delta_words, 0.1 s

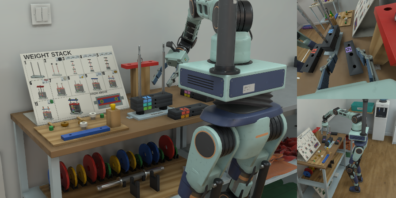R 62 414 1765, -49 61 -63, -78 1 62, 75. Base. Camera 502, 0 27 96, 100 0 0

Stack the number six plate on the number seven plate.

R left 8 down 5 away 14 ccw 1 B500500500
